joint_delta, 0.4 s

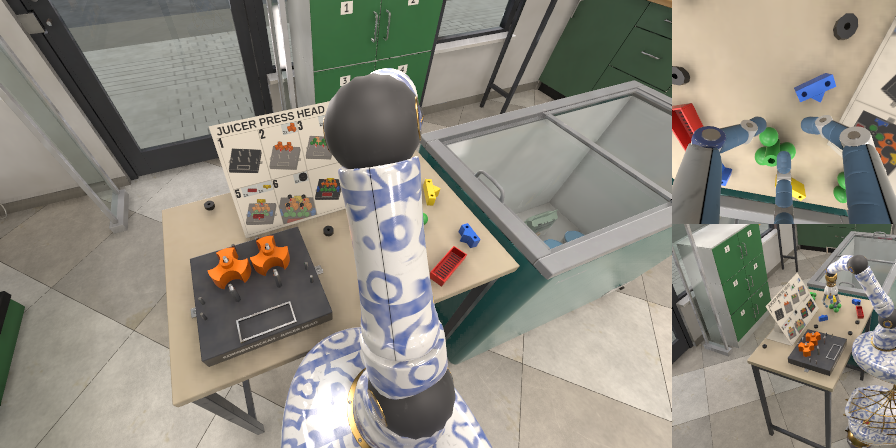R joints -6 29 -39 104 22 55 -30, 465 -187 103, 0 0 -100, 97 -23 0, 46, tips 0 -31 147, 27 15 146, -27 16 147. Torso joints 524. Base. Head -21 51. Camera 11 124 692, 59 -22 -78, -35 -94 0

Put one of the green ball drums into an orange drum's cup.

R624567530415523515385501t500500500i500500500m500500500 B500500500
